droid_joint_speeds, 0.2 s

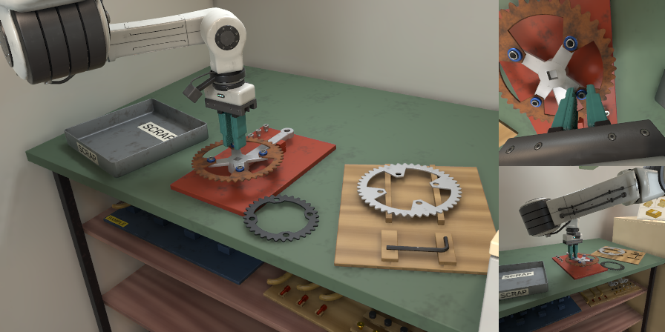R joints -85 72 95 106 -72 -91 -37, 692 194 65, -1 0 -100, -25 97 0, 18. Torso joints 523. Base. Camera 131 -680 575, 49 72 -48, 80 -60 -9

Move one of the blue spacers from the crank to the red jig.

[0.00, 0.00, 0.00, 0.00, 0.00, 0.00, 0.00, 1.00, 0.000, 0.000, 0.000, 0.00]
